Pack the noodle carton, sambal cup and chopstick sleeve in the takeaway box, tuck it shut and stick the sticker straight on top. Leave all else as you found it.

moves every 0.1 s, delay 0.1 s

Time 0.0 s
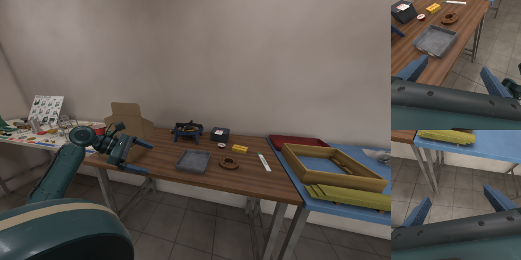C521 R637572250520565573596471500110e607595168 L457573359579555528512530405110e402594291 E537521

hold
E490507
E465523
E436542
E416555
E416554
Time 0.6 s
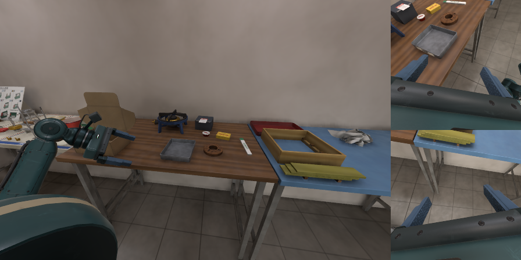C530 R626568284500565576593471524110e619591197 L425569343569555547536530412110e389590263 E522531

E438540
hold
hold
hold
hold
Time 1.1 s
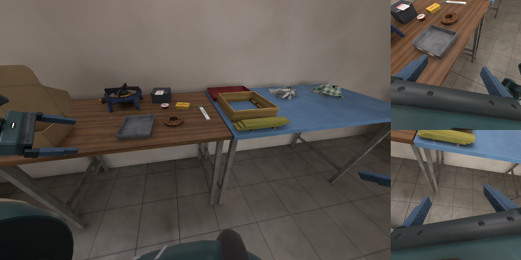C537 R615566304487565575587471539110e623589217 L407566329560555558550530419110e385588245 E513537

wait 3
R500497500 L500497500
R500491500e500491500 L500491500e500491500
R500484500e499483500 L500483500e501483499
R500477500e500477500 L500477500e500477500
R500473500e503474501 L500473500e498475502
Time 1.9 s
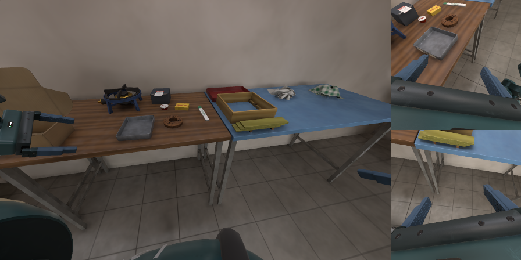C537 R615566304487565575587471539110e623588217 L407566329560555558550530419110e385586245 E513537

R500473500e503475501 L500474500e498476502
R500478500e501478501 L500478500e500479500
R500480500e500480500 L500480500e500480500
R500481500e499481500 L500481500e501481500
R500480500e499481500 L500481500e501480499
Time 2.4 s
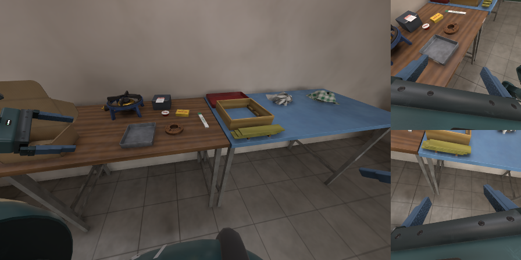C537 R615564304487565575587472540110e624588218 L407564329560555558550530419110e384587246 E513537

R500480500e499480500 L500480500e501479499
R500483500e498482498 L500483500e501481498
R500490500e497488498 L500490500e502487497
R500496500
hold
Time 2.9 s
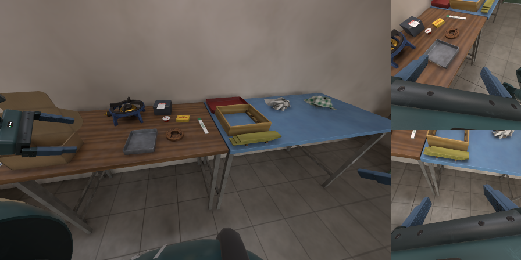C537 R615566304487565575587471539110e623589217 L407567329560555558550530419110e385588245 E513537

hold
hold
hold
hold
L501500502501500501500
L502501504502501503500
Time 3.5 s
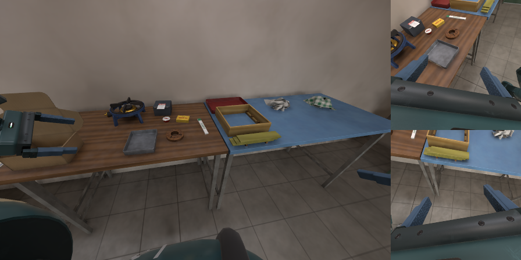C537 R615566304487565575587471539110e623589217 L407566330560555558550531419110e385588245 E513537

L503503507502501505500
L503505510503502506500
L505506513505503508500
L506507517507503511500
L508508519508504513500e500499509
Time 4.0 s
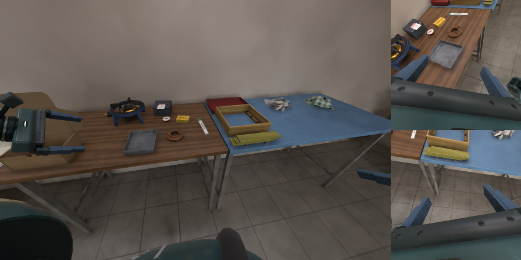C537 R615566304487565575587471539110e623589217 L410570337554559560540545420110e384586247 E513537

L508508521509505515500e500499510
L508508524511504516500e500499510
L509508527513504517500e501500510
L511506530515504517500e502502511
L512502532518503518500e503503512
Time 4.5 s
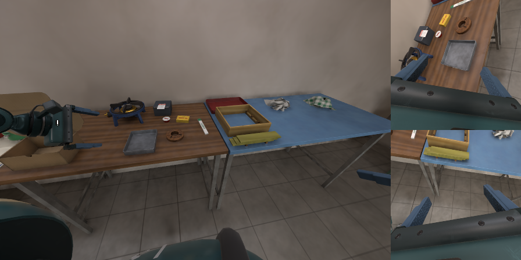C537 R615566304487565575587471539110e623589217 L414574350542560568518568429110e384586253 E513537

L514498534520502518500e505505513
L518492535523502518500e507506514
L522487533525503519500e508507515
L528481530528505520500e509507516
L535475527530507522500e510507517
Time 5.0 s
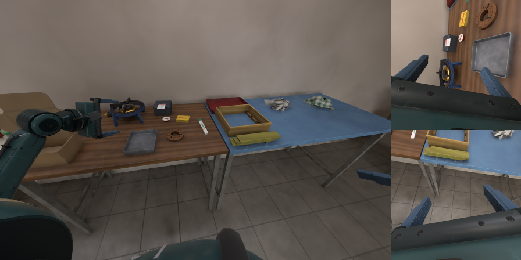C537 R615566304487565575587471539110e623589217 L425569368529538588485592465110e387589261 E513537

L543469521532508523500e510506519
L548463514535508523500e511505519
L549457508537508523500e512505519
L548451503539507522500e513504521
L545448498540505521500e514504522
